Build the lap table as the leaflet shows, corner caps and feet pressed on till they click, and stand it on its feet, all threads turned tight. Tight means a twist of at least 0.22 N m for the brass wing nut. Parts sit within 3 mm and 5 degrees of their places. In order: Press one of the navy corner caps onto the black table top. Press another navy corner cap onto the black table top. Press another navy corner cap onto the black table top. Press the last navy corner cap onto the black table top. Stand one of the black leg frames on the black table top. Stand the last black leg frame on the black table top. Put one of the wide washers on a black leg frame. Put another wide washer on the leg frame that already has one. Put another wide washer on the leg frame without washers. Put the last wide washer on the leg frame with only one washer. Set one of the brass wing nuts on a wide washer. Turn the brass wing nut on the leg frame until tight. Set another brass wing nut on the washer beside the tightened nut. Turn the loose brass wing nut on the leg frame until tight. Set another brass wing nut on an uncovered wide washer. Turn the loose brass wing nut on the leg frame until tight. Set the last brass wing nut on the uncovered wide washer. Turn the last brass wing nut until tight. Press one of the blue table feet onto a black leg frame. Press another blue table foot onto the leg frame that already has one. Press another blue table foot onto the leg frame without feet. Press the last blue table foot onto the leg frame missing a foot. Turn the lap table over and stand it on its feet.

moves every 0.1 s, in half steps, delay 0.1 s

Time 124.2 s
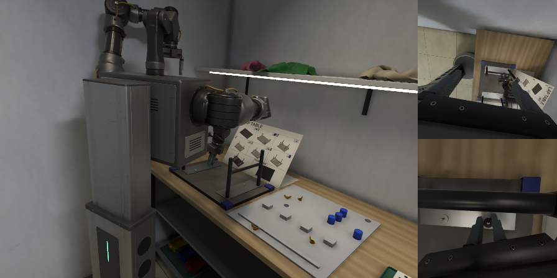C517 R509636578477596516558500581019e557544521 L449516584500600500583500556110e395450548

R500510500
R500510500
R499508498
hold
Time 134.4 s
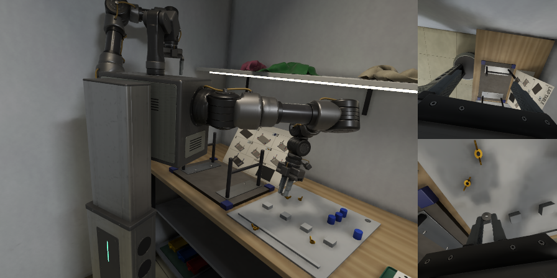C517 R586627488481597485557499418019e608533444 L449515584500600500583500556110e395450548

R425410540500438490500e473412591
R427408536503438491500e468406580
R428406533505438494500e456396574
R427408531507438493500e449398570
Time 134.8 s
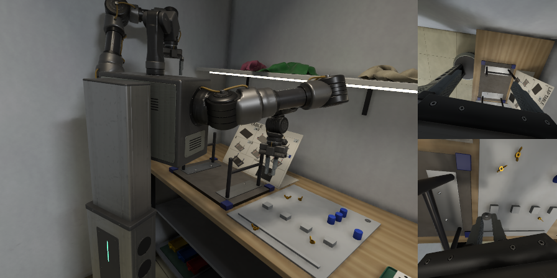C517 R571608496497598482587494451019e604516461 L449516585500600500583501556110e395450548

R425424532503438486500e431408589
R422450535495436479500e401414620
R417488538485436471500e364442662
R415524539477436470500e344496679
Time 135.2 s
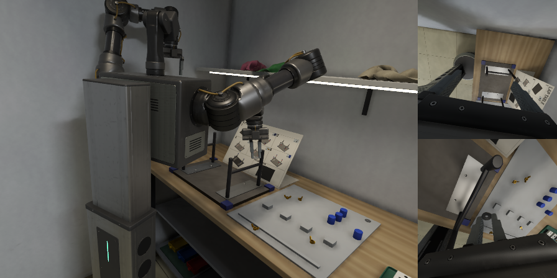C517 R555594504516597484598483495019e589496481 L449515584500600500583501556110e395450548

R415562532474438479500e360558660
R424586521474444494500
R440606505479450515500
R455616492484454533500
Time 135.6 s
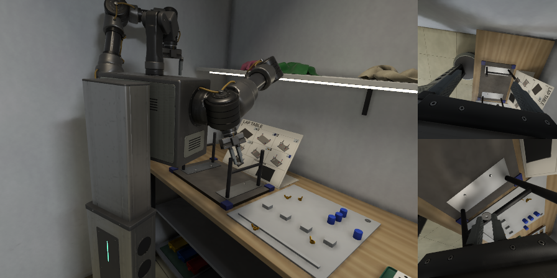C517 R539608510535591478588476540019e562503513 L448516585500600499583500556110e395450548

R471612486490462538500
R481600486496470532500
R490570492498482518500
R495544496500492507500
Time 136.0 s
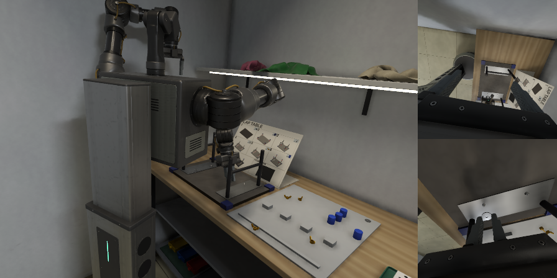C517 R533630507519596478578499562019e566525516 L449515584500600500583500556110e395450548

R498518501
R500508500e498504501
Re497496502
hold
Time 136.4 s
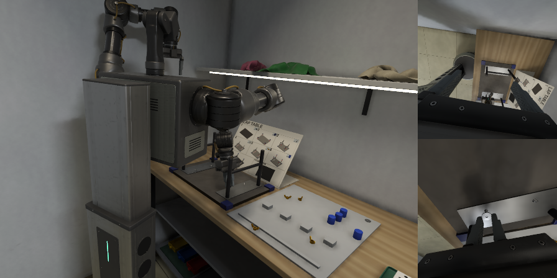C517 R532634507518596479577500564019e567530515 L448516584500600500583500556110e395450548

R500500500
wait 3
R500500500
hold
hold
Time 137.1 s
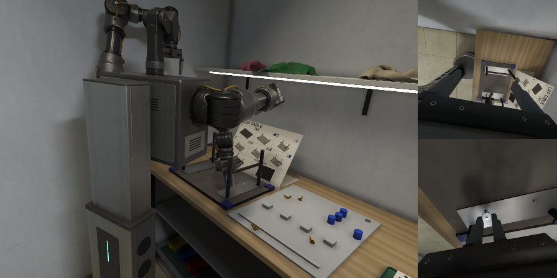C517 R533635507518596479577500564019e567530516 L449516584500600500583500556110e395450548

R498502501
R498506504
R498508504
R498508501
R500510500
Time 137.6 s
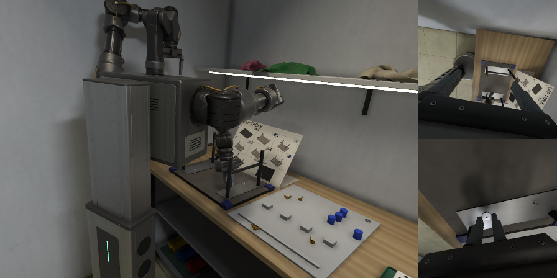C517 R532636508518596479577500564019e566531516 L449516584500600500583500556110e395450548

R500510500
R500510500
R500508500
R500506500
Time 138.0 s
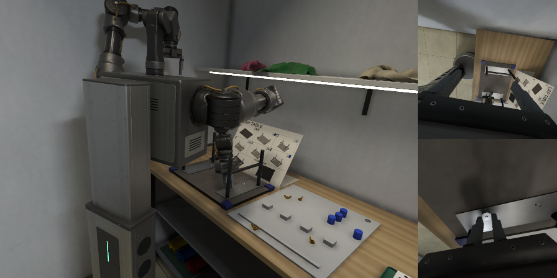C517 R532638508518596479577500564019e566533516 L449515584500600500583500556110e395450548

hold
hold
hold
R500500500500500500511
hold
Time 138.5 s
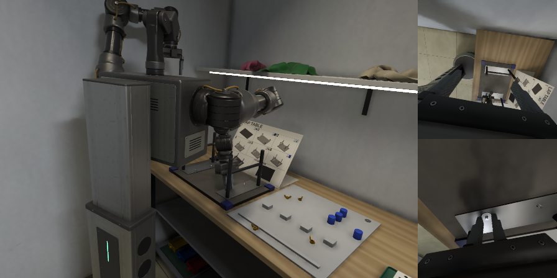C517 R532638508518596479577500564019e566533516 L449516584500600500583500556110e395450548

hold
hold
R500490500
R500474500
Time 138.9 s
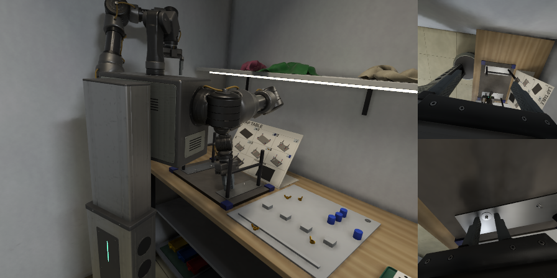C517 R532638508518596479577500564030e566533516 L449516584500600500583500556110e395450548

R505450504502506496500
R511424512507518485500
R524406520512528475500e475408505
R534402525516534467500e450384508
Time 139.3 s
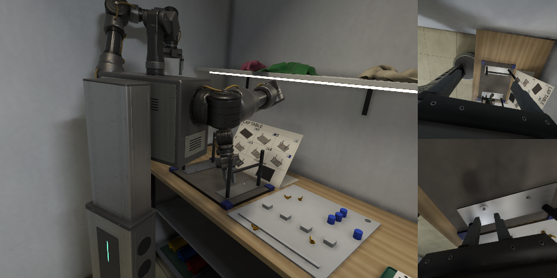C517 R533629509521596480580495559030e566525516 L449516584500600500583501556110e395450548

R549406522519538465500e457388498
R561416514521540471500e488412479
R576434501521544481500e535436456
R590448486521548492500e571450431
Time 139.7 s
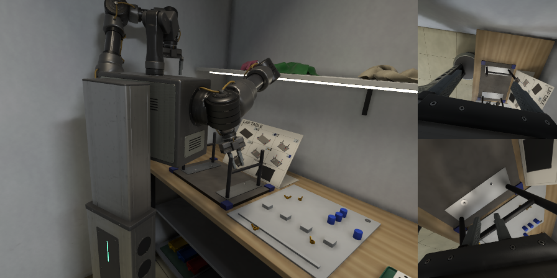C517 R543609513537591485589469534030e559503515 L448516585500600500583500556110e395450548

R600466472521552502503e604466404
R607478462521556510500e623482376
R613492456520558511500e623500361
R615502455518558509500e609514359
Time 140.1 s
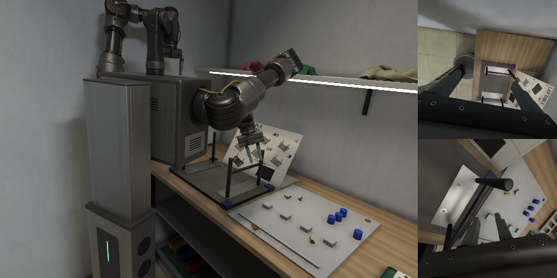C517 R563601508532594485594467494033e579496495 L449516584500600500583500556110e395450548

R615512455516560506500e589522365
R616520456516560501500e567532383
R615528459515560497500e550536400
R617532462514560493500e542548413
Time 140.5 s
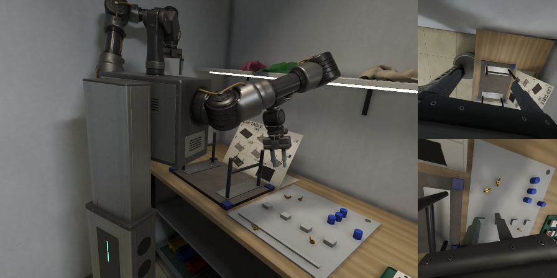C517 R587603498521597486583475451033e598500467 L449515584500600500583500556110e394450548

R619536461512560489500e537560421
R616536461512560489500
R618538460512560489500e523556435
R615536459513560491500e517554447
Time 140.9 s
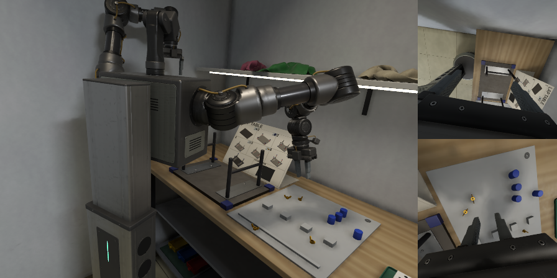C517 R611610490520597486552477418033e605511449 L449515584500600500583500556110e394450548

R617534458512560492500e513554452
R617530458512560492500e509550467
R617530458512560489500
R618530460514560488500e504544492
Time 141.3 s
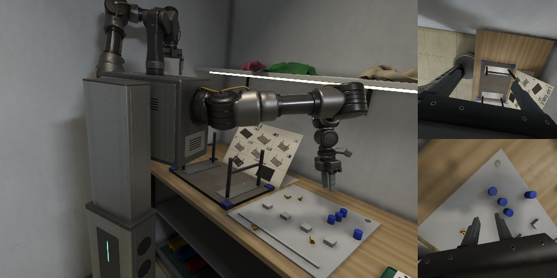C517 R635618480519597485511483402033e608522439 L449515584500600500583500556110e394450549

R616530461514560488500
R615530459513560486500
R607534465511556485500
R585538475510548486500
